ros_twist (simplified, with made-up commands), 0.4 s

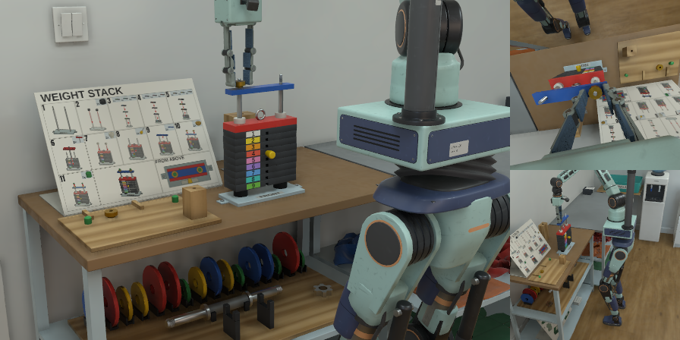R 444 162 291, 0 -1 -100, -8 100 -1, 38. Base. Camera -852 1012 502, 79 -55 -27, -57 -82 0

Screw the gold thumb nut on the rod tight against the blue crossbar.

twist: {linear: {x: 0.000, y: 0.002, z: 0.000}, angular: {x: 0.00, y: 0.00, z: 1.03}}
gripper: {position: 0.038}
cmd_vel: {linear: {x: 0.000, y: 0.000}, angular: {z: 0.000}}
